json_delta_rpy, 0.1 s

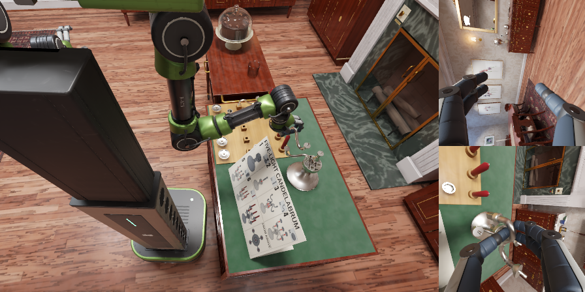R 186 -620 1080, 24 -68 -69, 26 -65 72, 4, tips 0 -11 144, 12 10 146, -12 11 146. L 501 326 1232, 95 24 -18, -17 -4 -98, 80, tips 0 49 146, 12 -48 147, -12 -48 147. Base. Camera -368 -304 1817, 53 -1 -85, 2 -100 2

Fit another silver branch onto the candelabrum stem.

{"right": {"position": {"x": -19.5, "y": -14.4, "z": -5.9}, "rotation": {"roll": 0.0, "pitch": 0.2, "yaw": -5.5}, "grip": 0.00}}
